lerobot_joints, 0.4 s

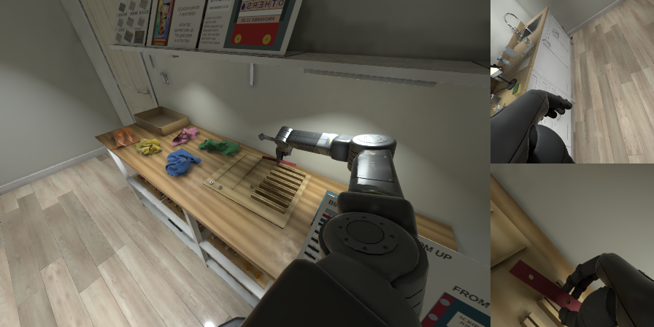R joints 66 79 -82 75 53 -58 74, 434 -668 91, 1 1 -100, 46 -89 -1, 18, tips 15 30 124, 24 63 125, 6 63 125, -10 42 56, -22 42 51. L joints 100 94 -61 141 83 -105 70, 274 380 345, 0 0 -100, -87 -50 0, 96, tips 15 12 123, 21 -106 124, 4 -106 125, -13 -107 122, -28 -104 102. Torso joints 378. Base. Head -43 39. Camera 50 -60 622, 57 -53 -62, -68 -73 0
{"right_j1.pos": 66.3, "right_j2.pos": 79.3, "right_j3.pos": -82.0, "right_j4.pos": 75.3, "right_j5.pos": 53.3, "right_j6.pos": -58.1, "right_j7.pos": 74.2, "right_grip.pos": 18, "right_thumb_x.pos": 15.2, "right_thumb_y.pos": 30.1, "right_thumb_z.pos": 124.3, "right_index_x.pos": 24.3, "right_index_y.pos": 62.7, "right_index_z.pos": 125.1, "right_middle_x.pos": 6.2, "right_middle_y.pos": 62.6, "right_middle_z.pos": 125.4, "right_ring_x.pos": -10.1, "right_ring_y.pos": 42.1, "right_ring_z.pos": 56.2, "right_little_x.pos": -21.8, "right_little_y.pos": 41.9, "right_little_z.pos": 50.9, "left_j1.pos": 99.8, "left_j2.pos": 94.2, "left_j3.pos": -60.9, "left_j4.pos": 141.2, "left_j5.pos": 83.2, "left_j6.pos": -105.0, "left_j7.pos": 70.5, "left_grip.pos": 100, "left_thumb_x.pos": 15.1, "left_thumb_y.pos": 12.0, "left_thumb_z.pos": 123.1, "left_index_x.pos": 21.1, "left_index_y.pos": -105.7, "left_index_z.pos": 124.2, "left_middle_x.pos": 4.0, "left_middle_y.pos": -106.2, "left_middle_z.pos": 125.3, "left_ring_x.pos": -12.5, "left_ring_y.pos": -106.9, "left_ring_z.pos": 121.5, "left_little_x.pos": -28.1, "left_little_y.pos": -104.4, "left_little_z.pos": 102.2, "t1.pos": 377.9, "forward.pos": 0.0, "left.pos": 0.0, "turn_left.pos": 0.0, "pan.pos": -43.2, "tilt.pos": 38.5}

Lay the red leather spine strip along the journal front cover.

{"right_j1.pos": 66.5, "right_j2.pos": 78.5, "right_j3.pos": -81.9, "right_j4.pos": 74.3, "right_j5.pos": 53.3, "right_j6.pos": -58.3, "right_j7.pos": 73.8, "right_grip.pos": 3, "right_thumb_x.pos": 16.1, "right_thumb_y.pos": 41.8, "right_thumb_z.pos": 121.3, "right_index_x.pos": 23.0, "right_index_y.pos": 57.8, "right_index_z.pos": 123.6, "right_middle_x.pos": 6.4, "right_middle_y.pos": 56.7, "right_middle_z.pos": 123.2, "right_ring_x.pos": -10.2, "right_ring_y.pos": 42.4, "right_ring_z.pos": 56.0, "right_little_x.pos": -21.5, "right_little_y.pos": 41.9, "right_little_z.pos": 50.9, "left_j1.pos": 99.3, "left_j2.pos": 93.6, "left_j3.pos": -61.4, "left_j4.pos": 140.5, "left_j5.pos": 82.5, "left_j6.pos": -104.8, "left_j7.pos": 70.3, "left_grip.pos": 100, "left_thumb_x.pos": 15.1, "left_thumb_y.pos": 12.0, "left_thumb_z.pos": 123.1, "left_index_x.pos": 21.1, "left_index_y.pos": -105.6, "left_index_z.pos": 124.2, "left_middle_x.pos": 4.0, "left_middle_y.pos": -106.2, "left_middle_z.pos": 125.3, "left_ring_x.pos": -12.5, "left_ring_y.pos": -106.9, "left_ring_z.pos": 121.5, "left_little_x.pos": -28.1, "left_little_y.pos": -104.4, "left_little_z.pos": 102.2, "t1.pos": 378.0, "forward.pos": -42.0, "left.pos": -7.0, "turn_left.pos": -0.1, "pan.pos": -43.0, "tilt.pos": 38.5}
